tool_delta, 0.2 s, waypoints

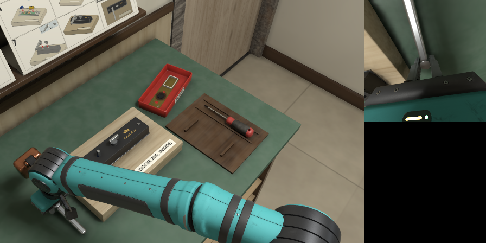R -272 966 515, -16 98 13, -62 0 -79, 23. Base. Camera 992, 6 75 66, 100 -8 0

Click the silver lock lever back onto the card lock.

R492487465500502500477
